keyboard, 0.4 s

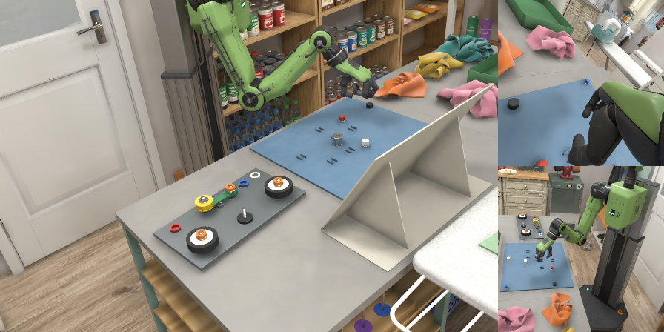R 262 662 1346, -1 100 0, 93 1 -36, 19, tips 17 23 107, 17 71 108, 7 43 74, -10 40 66. Base. Camera 760, -6 54 84, 99 12 0

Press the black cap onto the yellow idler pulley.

B 0 0 9.6
